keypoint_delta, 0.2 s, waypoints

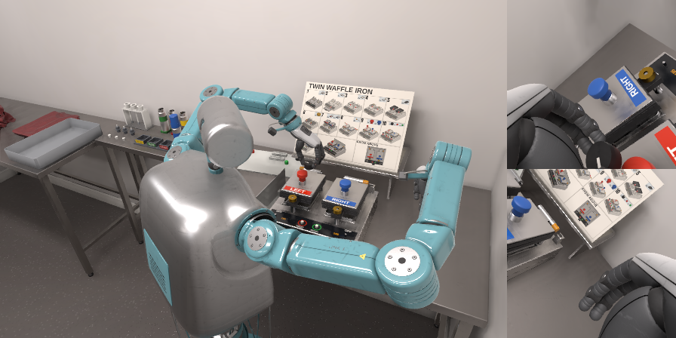R 392 618 749, 0 100 0, 27 0 96, 34, tips 15 22 125, 23 71 126, 6 71 125. L 137 671 1065, -1 100 1, -93 -1 38, 25, tips 15 -26 124, 24 -66 126, 6 -66 125. Base. Camera 909, -5 54 84, 100 9 0

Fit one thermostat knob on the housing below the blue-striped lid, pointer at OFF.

R499499500498500496501500505t500500500m500500500 L522503448521500499482499493t503470489i498517494m499514494 B500500500
